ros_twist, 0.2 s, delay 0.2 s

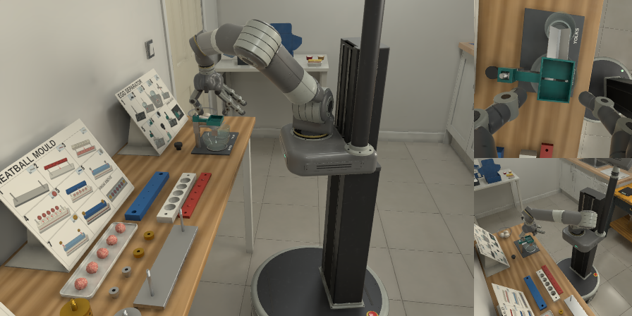R 417 -202 1043, -3 -25 -97, -99 12 0, 73, tips 0 -49 175, 30 125 157, 0 47 178, -30 122 160. Base. Camera 331 1247 1556, 0 -89 -45, -100 2 -5

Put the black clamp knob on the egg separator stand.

twist: {linear: {x: 0.123, y: -0.030, z: 0.109}, angular: {x: 0.22, y: 0.20, z: 1.22}}
gripper: {position: 0.074}
thumb: {thumb_x: 0.000, thumb_y: 0.000, thumb_z: 0.000}
index: {index_x: 0.000, index_y: 0.000, index_z: 0.000}
middle: {middle_x: 0.000, middle_y: 0.000, middle_z: 0.000}
ring: {ring_x: 0.000, ring_y: 0.000, ring_z: 0.000}
cmd_vel: {linear: {x: 0.000, y: 0.000}, angular: {z: 0.00}}
